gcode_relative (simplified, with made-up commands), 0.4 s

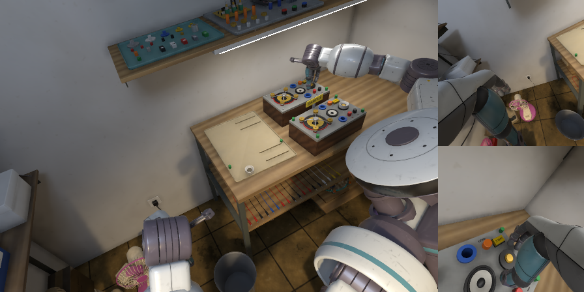R 761 -674 137, 1 -1 -100, 21 -98 1, 61, tips 21 15 153, 34 97 155, 9 97 154. L 513 456 293, 0 0 -100, -100 0 0, 119, tips 21 14 152, 30 -130 154, 6 -130 154. Base. Camera 130 503 944, 59 -42 -69, -69 -71 -16

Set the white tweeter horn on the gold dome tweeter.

T1 G91 G1 X-1.9 Y18.0 Z37.1 A0.1 B0.0 C3.8 S54.1
T1 M100 (thumb) 0.0 3.3 0.0
T1 M100 (index) -0.5 -1.1 0.0
T1 M100 (middle) 0.0 -1.0 0.1
